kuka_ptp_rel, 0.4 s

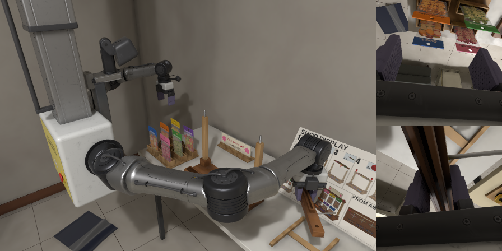R joints 113 70 -113 73 -82 90 -45, 514 -601 210, 2 1 -100, 72 -70 0, 29. L joints 107 45 -89 100 104 -101 56, 518 230 304, 0 0 -100, 0 -100 0, 94. Torso joints 188. Camera -167 -934 801, 52 73 -44, 80 -59 -4

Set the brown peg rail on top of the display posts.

R: PTP_REL {A1 2.70, A2 -7.70, A3 2.82, A4 -5.65, A5 2.04, A6 5.25, A7 18.34}
R: GRIP(17.3)
